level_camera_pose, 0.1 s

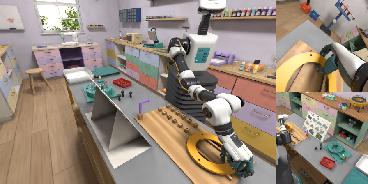R 361 473 320, 2 100 -3, 53 -3 -85, 46, tips 15 16 124, 24 77 125, 6 77 125, -10 40 66, -22 39 60. Base. Camera 504, 0 46 89, 100 -1 0
R590618330502600497553497415046t500500500i500500500m500500500r500500500l500500500 B500500500

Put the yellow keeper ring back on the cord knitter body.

R590618330502600497553496415044t500502500i500497500m500498500l501500500
